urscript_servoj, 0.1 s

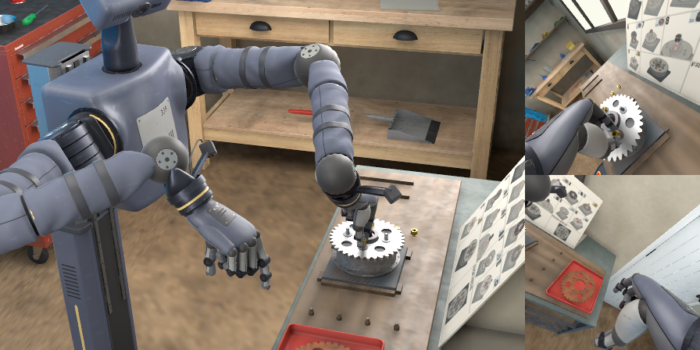R joints 120 81 -101 127 78 -76 48, 460 -323 1102, 0 0 -100, 100 0 0, 56, tips 15 -1 125, 15 95 126, 6 44 74, -10 40 65, -22 39 59. L joints 102 -2 -114 71 94 -105 153, 551 38 973, -1 0 -100, -6 -100 0, 1, tips 15 -36 124, 16 -59 125, 7 -45 63, -10 -42 56, -22 -42 51. Torso joints 697. Base. Camera 939 -1207 1826, -38 79 -48, 91 42 -4
servoj([2.0866, 1.4094, -1.7625, 2.2174, 1.3531, -1.3278, 0.8376]) # right
rq_move(107) # right
set_thumb([0.015, -0.001, 0.125]) # right
set_index([0.015, 0.095, 0.126]) # right
set_middle([0.006, 0.044, 0.074]) # right
set_ring([-0.010, 0.040, 0.065]) # right
set_little([-0.022, 0.039, 0.059]) # right
servoj([1.7861, -0.0275, -1.9984, 1.2336, 1.6454, -1.8307, 2.6687]) # left
rq_move(253) # left
set_thumb([0.015, -0.036, 0.124]) # left
set_index([0.016, -0.059, 0.125]) # left
set_middle([0.007, -0.045, 0.063]) # left
set_ring([-0.010, -0.042, 0.056]) # left
set_little([-0.022, -0.042, 0.051]) # left
set_torso([0.697])
set_base([0.000, 0.000, 0.0000])

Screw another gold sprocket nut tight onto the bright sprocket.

rq_move(106) # right
set_index([0.015, 0.096, 0.126]) # right
set_middle([0.006, 0.044, 0.073]) # right
set_ring([-0.010, 0.040, 0.066]) # right
set_little([-0.021, 0.038, 0.059]) # right
servoj([1.7903, -0.0183, -2.0026, 1.2698, 1.6198, -1.8095, 2.6541]) # left
rq_move(255) # left
set_thumb([0.016, -0.050, 0.120]) # left
set_index([0.018, -0.045, 0.120]) # left
set_middle([0.007, -0.045, 0.062]) # left
set_ring([-0.011, -0.042, 0.056]) # left
